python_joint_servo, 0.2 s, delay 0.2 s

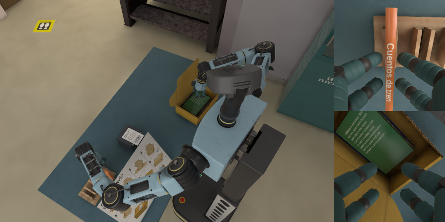R joints 52 85 -74 133 68 -72 -84, 352 -300 981, 11 0 -99, -70 71 -7, 28, tips 19 -22 131, 19 22 131, -19 22 131, -19 -21 131. L joints 53 53 -65 71 71 -78 -63, 520 383 910, 0 0 -100, -19 98 0, 17, tips 18 17 130, 19 -16 130, -19 -16 130, -19 16 130. Torso joints 816. Base. Camera -70 459 2121, 36 -40 -84, -78 -62 -4
right.servo_j([0.916, 1.486, -1.293, 2.324, 1.185, -1.265, -1.467])
right.gripper.move(0.028)
right.move_thumb(0.019, -0.022, 0.131)
right.move_index(0.019, 0.022, 0.131)
right.move_middle(-0.019, 0.022, 0.131)
right.move_ring(-0.019, -0.021, 0.131)
left.servo_j([0.929, 0.918, -1.132, 1.244, 1.245, -1.369, -1.108])
left.gripper.move(0.017)
left.move_thumb(0.018, 0.017, 0.130)
left.move_index(0.019, -0.016, 0.130)
left.move_middle(-0.019, -0.016, 0.130)
left.move_ring(-0.019, 0.016, 0.130)
torso.move(0.816)
base.move(0.000, 0.000, 0.000)

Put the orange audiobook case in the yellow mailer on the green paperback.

right.move_thumb(0.019, -0.022, 0.130)
right.move_ring(-0.019, -0.022, 0.131)
left.servo_j([0.913, 0.912, -1.135, 1.236, 1.233, -1.342, -1.106])
left.gripper.move(0.012)
left.move_thumb(0.018, 0.012, 0.130)
left.move_index(0.019, -0.012, 0.131)
left.move_middle(-0.019, -0.012, 0.131)
left.move_ring(-0.019, 0.011, 0.131)
